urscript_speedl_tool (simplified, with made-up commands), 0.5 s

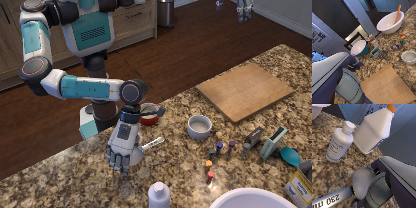R -85 676 420, 1 100 1, -34 2 -94, 73, tips 14 5 123, 22 98 121, 4 87 123, -12 90 120, -28 90 104. L 263 412 855, 0 100 0, -56 0 83, 93, tips 15 10 122, 21 -103 119, 4 -105 123, -13 -106 119, -28 -102 98. Camera 774, 0 71 70, 100 1 0

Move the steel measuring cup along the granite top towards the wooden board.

right: speedl(in_tool([0.110, -0.169, 0.061, 0.00, 0.00, 0.17]), a=5)
right: rq_move(97)
right: set_thumb([0.001, 0.002, 0.000])
right: set_index([0.000, 0.000, 0.000])
right: set_middle([0.000, 0.000, 0.000])
right: set_ring([0.000, 0.000, 0.000])
right: set_little([0.000, 0.000, 0.000])
left: speedl(in_tool([0.000, 0.000, 0.000, 0.00, 0.00, 0.00]), a=5)
left: rq_move(0)
left: set_thumb([0.000, 0.000, 0.000])
left: set_index([0.000, 0.000, 0.000])
left: set_middle([0.000, 0.000, 0.000])
left: set_ring([0.000, 0.000, 0.000])
left: set_little([0.000, 0.000, 0.000])
